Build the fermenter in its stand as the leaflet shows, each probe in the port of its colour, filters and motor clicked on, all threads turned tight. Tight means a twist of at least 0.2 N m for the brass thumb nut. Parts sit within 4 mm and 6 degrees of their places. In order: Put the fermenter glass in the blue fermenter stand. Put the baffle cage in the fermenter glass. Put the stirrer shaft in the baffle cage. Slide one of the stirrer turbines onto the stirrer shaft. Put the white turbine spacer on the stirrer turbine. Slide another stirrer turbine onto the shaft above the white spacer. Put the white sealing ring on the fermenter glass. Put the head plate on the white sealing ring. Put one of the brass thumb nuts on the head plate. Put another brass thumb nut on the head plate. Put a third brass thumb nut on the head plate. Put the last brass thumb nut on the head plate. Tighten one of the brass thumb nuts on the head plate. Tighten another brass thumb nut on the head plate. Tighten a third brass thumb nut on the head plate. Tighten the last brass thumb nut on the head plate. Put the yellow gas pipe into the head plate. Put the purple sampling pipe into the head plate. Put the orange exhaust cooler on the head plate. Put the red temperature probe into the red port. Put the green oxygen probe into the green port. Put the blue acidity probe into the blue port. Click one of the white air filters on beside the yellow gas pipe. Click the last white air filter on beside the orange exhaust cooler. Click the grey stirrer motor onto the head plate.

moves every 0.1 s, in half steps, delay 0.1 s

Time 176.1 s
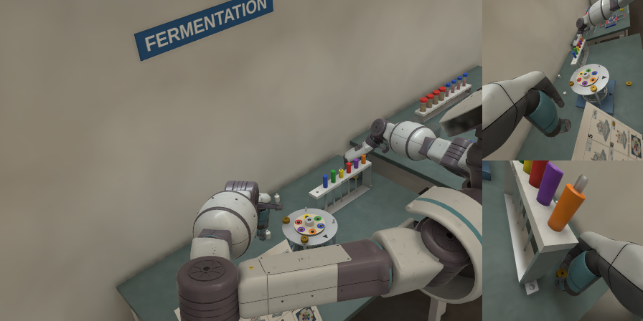C533 R591841705500600500401500513009t521536653i524578655m509554586e663760608 L490764545500600500483500402018t521469653i523415655m509446593e467682410

R500480500t502513497m500500496
R500456500
R502426501m500500497
R502404501m500501498
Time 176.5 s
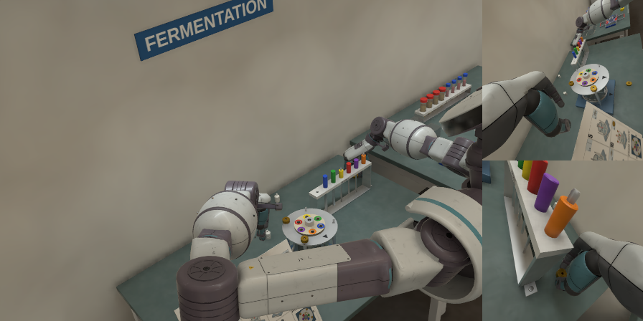C533 R590835705500600500401500513009t522536653i524578655m509554581e668759608 L490764545501600500483500402018t521469653i523415655m509446593e467683410

R498390499
R496388495m500502498
R491388485e539472512
R484392475e537472511
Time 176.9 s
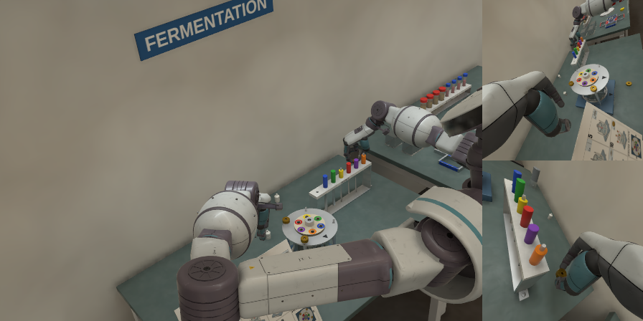C533 R590813704500600500401500513010t522536653i524578655m509556579e676755610 L490764545501600500483500402018t521469653i523415655m509446593e467682410

R477396462
R471406450
R462416438
R455426430
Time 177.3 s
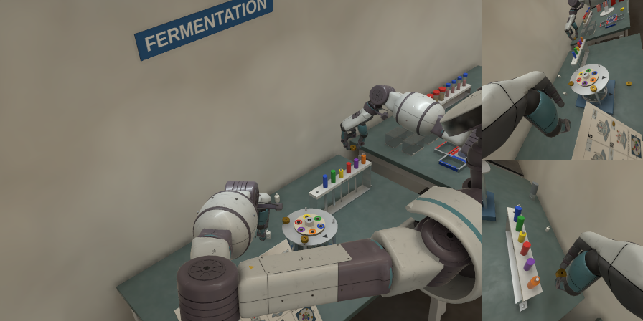C533 R585792696500600501401500513010t522536653i524578655m509556578e683752611 L490765545501600499483500402018t521469653i523415655m509446593e467682411

R450440421
R445450414
R443460410
R442468408
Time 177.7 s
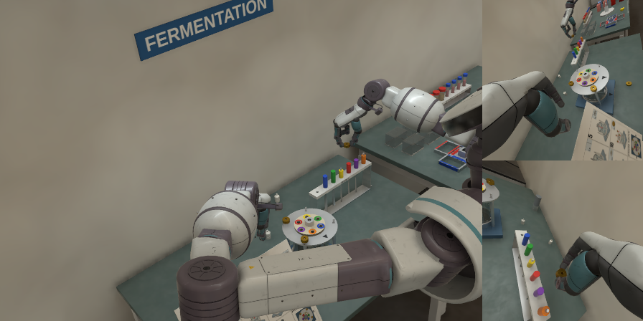C533 R575780679500600501401500513010t522536653i524578655m509556578e685753610 L490764545501600499483500402018t521469653i523415655m509446593e467682411

R441476406
R441480406
R439486405
R439492405
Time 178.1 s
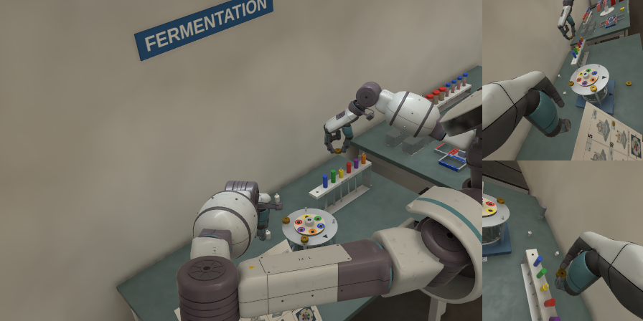C533 R563775660500600500401500513010t522536653i524578655m509556578e682756609 L490764545501600499483500402018t521469653i523415655m509446593e467682411

R440500404
R440506404
R442512405e469520491
R439516405
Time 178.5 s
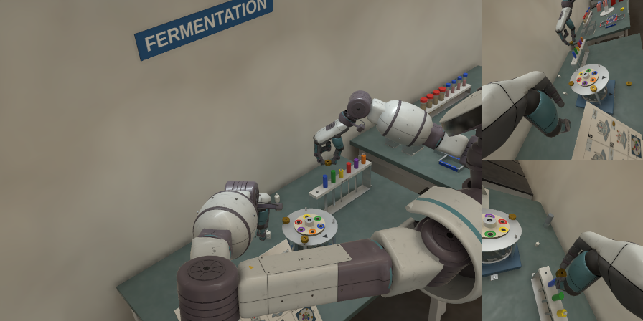C533 R551775640500600500401500513010t522536653i524578655m509556578e676761607 L490764545500600499483500402018t521469653i523415655m509446593e467682411

R441522406500498500500
R442528405
R444528409
R444526412
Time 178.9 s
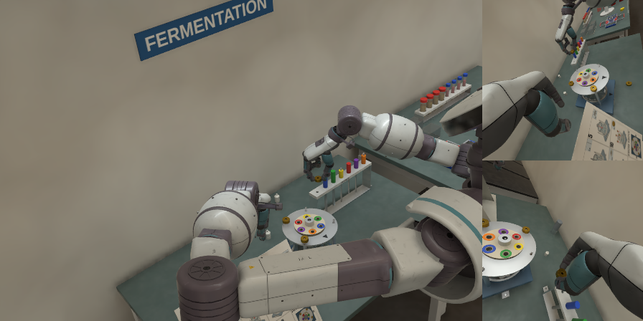C533 R539780621500600500401500512010t522536653i524578655m509556578e668767603 L490764545500600499483500402018t521469653i523415655m509446593e467682411

R450522421
R459522435
R475522458
R489522479
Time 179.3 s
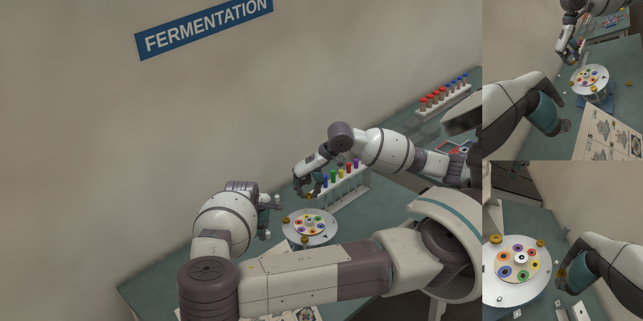C533 R529785606500600500401500512010t522536653i524578655m509556578e661771599 L490764545500600499483500402018t521469653i523415655m509446593e467682411

R498514496
R500506500
R500500500
hold
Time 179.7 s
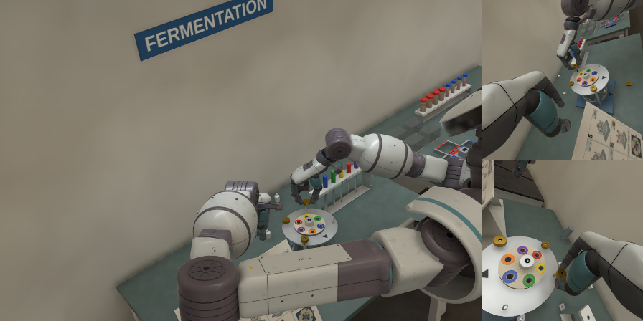C533 R528787604500600500401500512010t522536653i524578655m509556578e661772599 L490764545500600500483500402018t521469653i523415655m509446593e467682411

hold
R497502498
R495504494
R493506492501500498500
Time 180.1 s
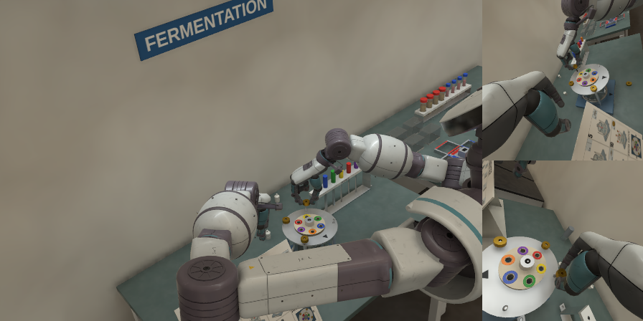C533 R528788604500600500401500512010t522536653i524578655m509556578e660773598 L490764545500600500483500402018t521469653i523415655m509446593e467682411

R495506494
R495508496
R498510499
R500512500
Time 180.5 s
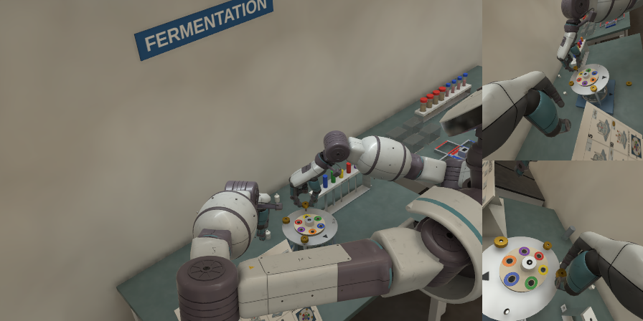C533 R527790603501600501401501512010t522536653i524578654m509556578e659773598 L490764545500600500483500402018t521469653i523415655m509446593e467682411

R502512501
R500498500
hold
hold
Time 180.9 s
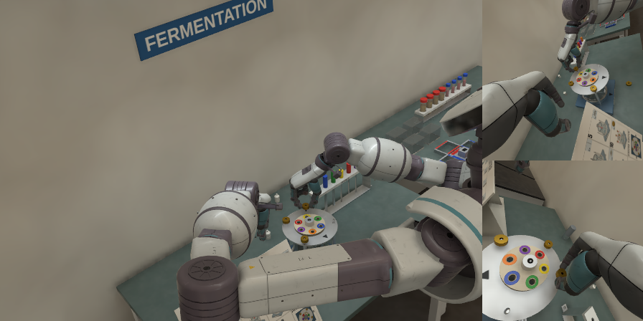C533 R527790603501600501401500512010t522536653i524578654m509556578e660773598 L490764545500600500483500402018t521469653i523415655m509446593e467682410

hold
hold
Rt502514497i501488497
hold
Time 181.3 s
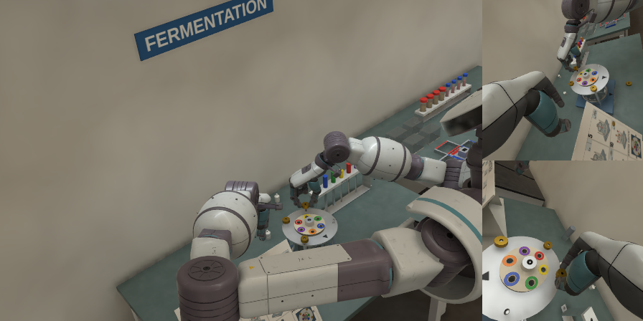C533 R527790603501600501401501512010t522536653i524578655m509556578e660773598 L490764545500600500483500402018t521469653i523415655m509446593e467682411

R500494500
R500490500
hold
hold
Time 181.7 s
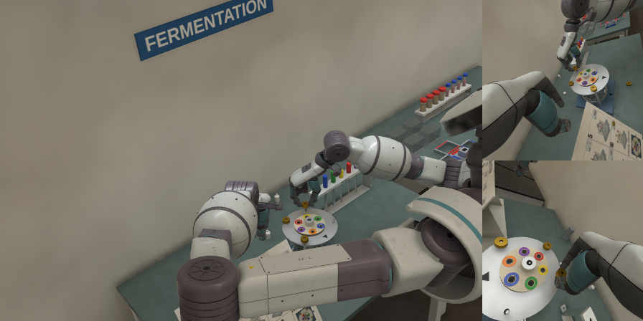C533 R527788603501600501401501512010t523537653i523579655m509556578e659773598 L490764545500600500483500402018t521469653i523415655m509446593e467682411

hold
hold
R502504501499500502500
R503508500
R503512500
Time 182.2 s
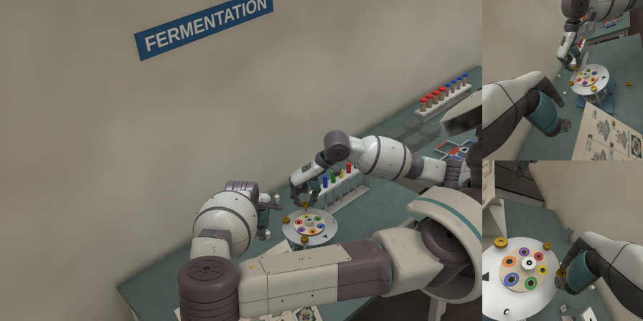C533 R527789603500600500401500512010t523537653i523579655m509556578e660773598 L490764545500600500483500402018t521469653i523415655m509446593e467682411

R502512501
R502514501
R500512500t501512497i502486496
R500512500
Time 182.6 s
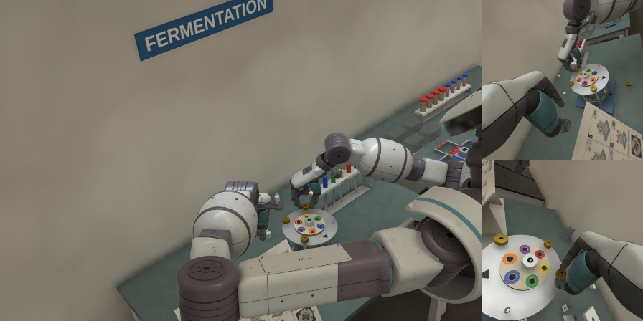C533 R527792603500600500401500512010t523537653i523579655m509556578e661774597 L490764545500600500483500402018t521469653i523415655m509446593e467682411

R500510500
hold
R500500500
hold
hold
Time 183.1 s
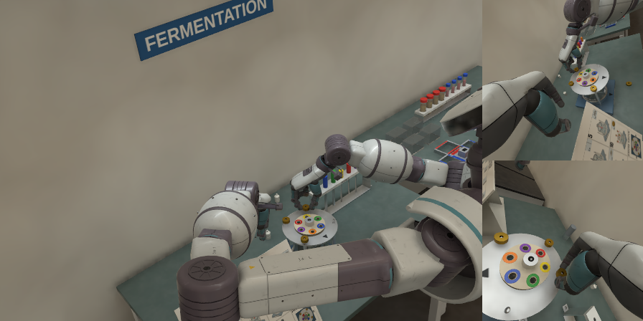C533 R527793603500600500401500512010t523537653i523578655m509556578e661774597 L490764545500600499483500402018t521469653i523415655m509446593e467682411

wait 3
Rt500509498i501490498
Rt500502499i500497499
Rt500499500i500501500
hold
Rt500499500i500501500
hold
Rt500497500i499503500
Rt500495500i499506500m500499505
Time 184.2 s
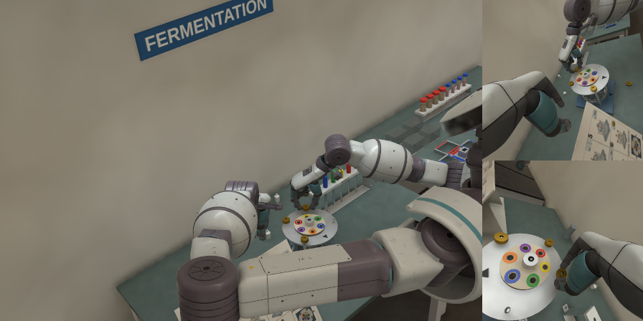C533 R527793603500600500401500512014t523534653i523581655m509556578e661774597 L490764545500600500483500402018t521469653i523415655m509446593e467682411

Rt499496500i499505500m500499507
Rt499498500i500502500m500500507
Rm500501505
Rm500501504
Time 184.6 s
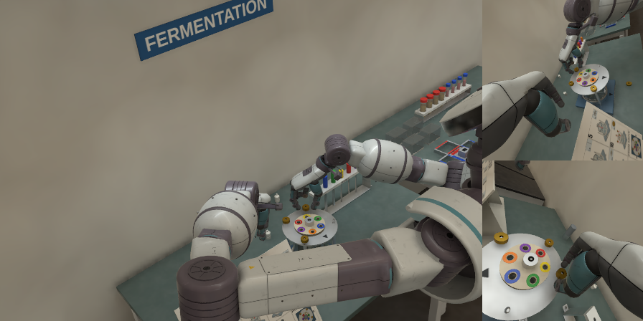C533 R527793603500600500401500512020t522531653i523586655m509555586e661774597 L490764545500600500483500402018t521469653i523415655m509446593e467682411

hold
Rm500500503
hold
Rm500500502
Rm500499502
R500496500
R500480500
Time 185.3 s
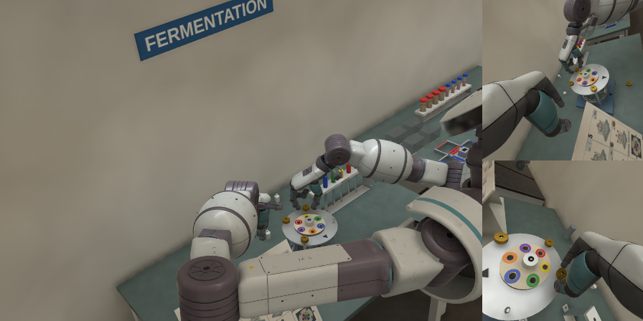C533 R527793603500600500401500512020t522530653i523586655m509555591e661774597 L490764545500600500483500402018t521469653i523415655m509446593e467682411

R504460495499498502500t500499500i500501499m500499501
R521448479499492502500t500497500i500503499
R546448460497486500500
R564454443496480499500
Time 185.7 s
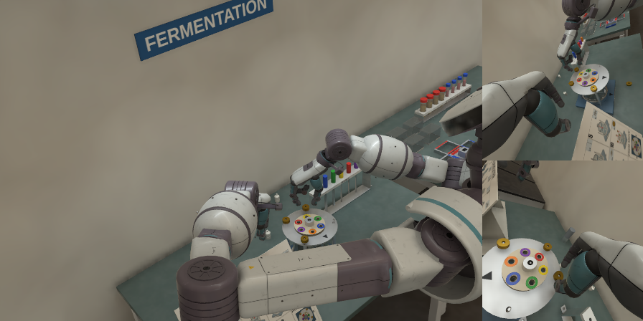C533 R530785600499600500400499509022t522529653i523587654m509554593e663772599 L490764545501600500483500402018t521469653i523415655m509446593e467682411

R574462436493478500500
R578476431493476500500
R579492430494474498500
R578512431492474497500
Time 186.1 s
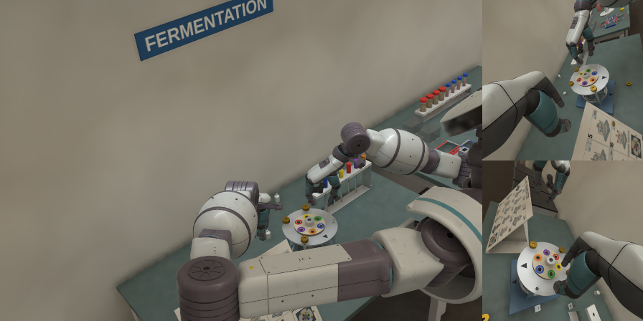C533 R545778587499600497400499493023t522527653i523589654m509554593e676771600 L490764545501600500483500402018t521469653i523415655m509446593e467682410

R576532435492474497500
R570552438492476497500
R565566442492476497500
R559576447492474497500
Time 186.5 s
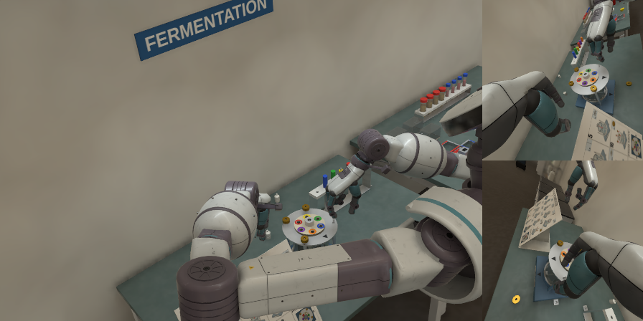C533 R560785574501600493403499476023t522527653i523589654m509554593e690773595 L490764545501600500483500402018t521469653i523415655m509446593e467682410

R551584453492476497500
R541592463494482498500
R531600473496490499500
R521602483
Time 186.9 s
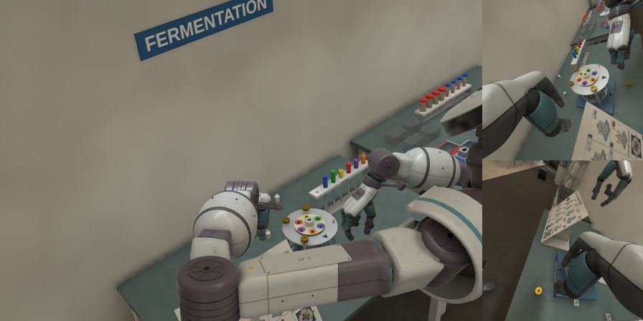C533 R570802565504599489408499462023t522527653i523589654m509554593e701776589 L490764545501600500483500402018t521469653i523415655m509446593e467682410

R512600491
R505588496
R501572498
R500552500
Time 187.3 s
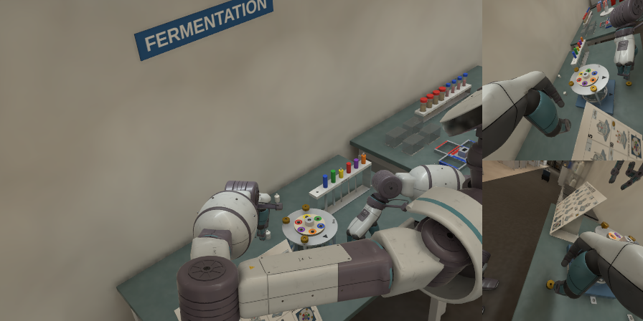C533 R572822563504599488408499461023t522527653i523589654m509554593e705780583 L490764545500600500483500402018t521469653i523415655m509446593e467682410

R498532499
R500514500
R500504500
hold
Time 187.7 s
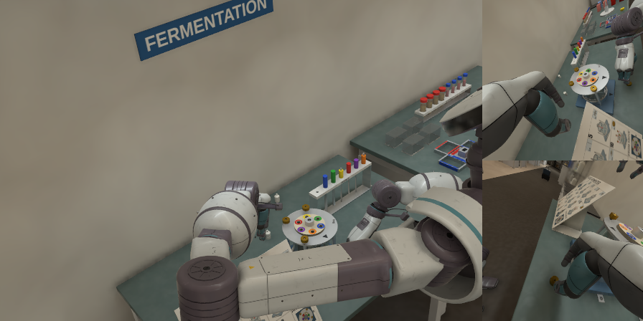C533 R572828563504599488408499461023t522527653i523589654m509554593e705781582 L490764545500600500483500402018t521469653i523415655m509446593e467682411

hold
R500518500501500498500
R501538498
R501552498
R500550500t500503500
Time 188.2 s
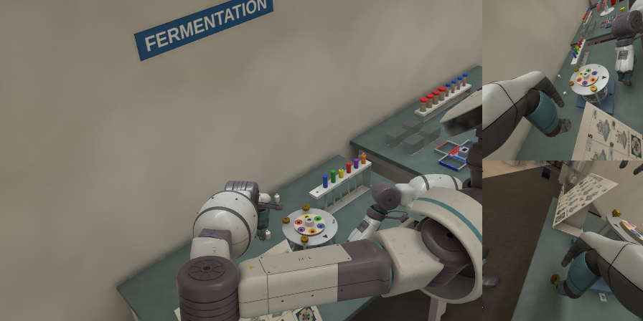C533 R572832563505599489408500461023t522527653i523589654m509554593e705783580 L490765545501600499483500402018t521469653i523415655m509446593e467682411

R500544500t500506500i500497501
R503534500
R503518500t500505500i500496500
R500506500i500494500
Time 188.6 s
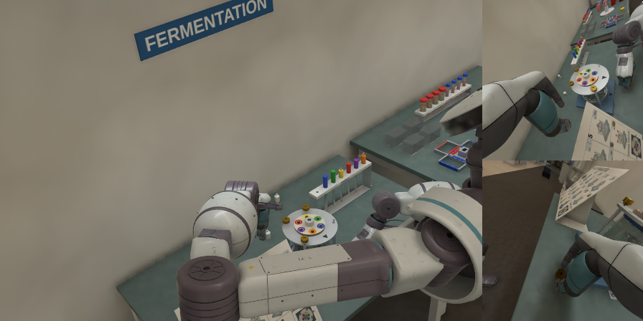C533 R572841563505599489408500461017t522533653i523586655m509554593e705784578 L490764545500600500483500402018t521469653i523415655m509446593e467682411

Rt500502499i500495499
Rt500507498i501491498m500500497
Rt501513497i502486497m500499496
Rt501512497i502487497m500500496
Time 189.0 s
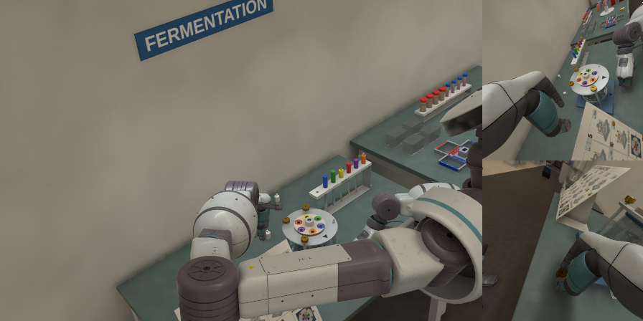C533 R572841562505599489408500461010t522537652i523580654m509554591e705784578 L490764545501600500483500402018t521469653i523415655m509446593e467682411

Ri502489497m500500496
Rt501512497i502488497m500500496
Rt501508498i501493498m500500496
Rt500504499i500496499m500500496
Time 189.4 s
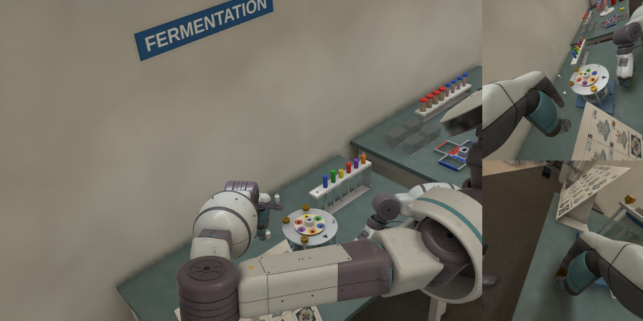C533 R572841563505599489408500461008t522538652i524579654m509554586e705784578 L490764545500600500483500402018t521469653i523415655m509446593e467682411

Rm500500496
Ri500496499
Rt501505499m500501498
hold
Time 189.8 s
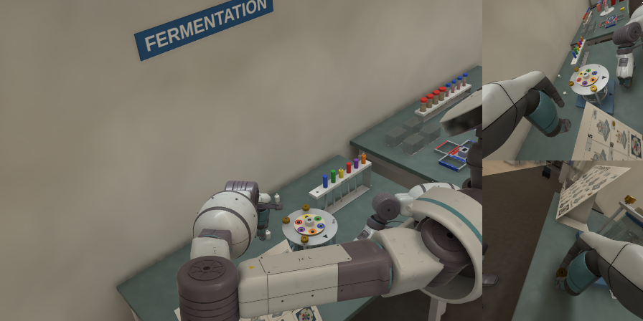C533 R572841563505599489408500461009t521537653i523579654m509554581e705784578 L490764545500600500483500402018t521469653i523415655m509446593e467682411

hold
hold
R500482503
R501464508500504500500
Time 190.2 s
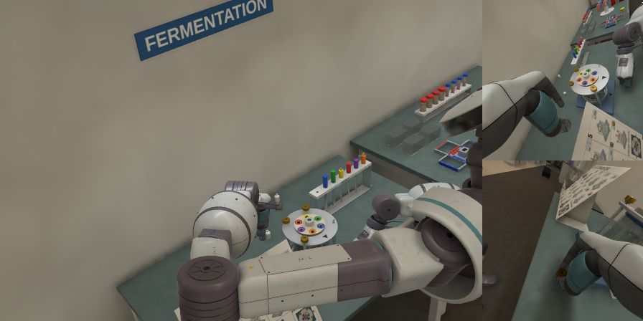C533 R572840563505599489408500461010t522537653i523579654m509555581e705784578 L490764545500600499483500402018t521469653i523415655m509446593e467682411

R503444522500516500500t501506499m500501499
R506436532498528499500t501505499
R508428539500536500500t501506499i501494499
R508426542500538500500t501507498i501493498m500500499
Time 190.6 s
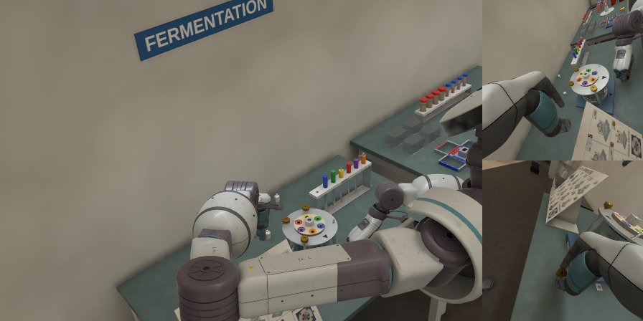C533 R573827569503599488403500477010t522537653i523580654m509556580e709781580 L490764545501600500483500402018t521469653i523415655m509446593e467682410

R507424543500538500500t501509498i501491498e519488502
R506424545500536500500t501510497i501490497
R507426543501536498500t501512497i502489497
R507426543501538498500i502488497
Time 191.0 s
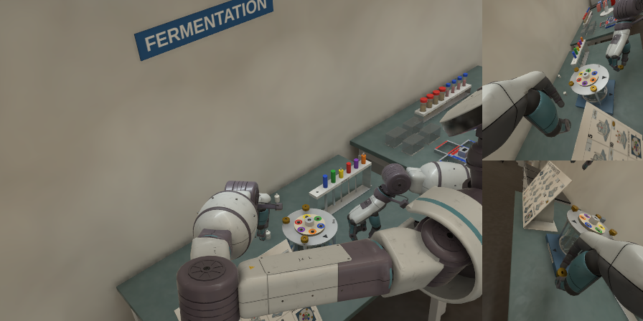C533 R574812578500599488400500504009t522538652i523579654m509556579e712778581 L490764545501600500483500402018t521469653i523415655m509446593e467682410

R503426542500538500500
R498426542500538500500
R483426532500536500500
R464430523501536498500
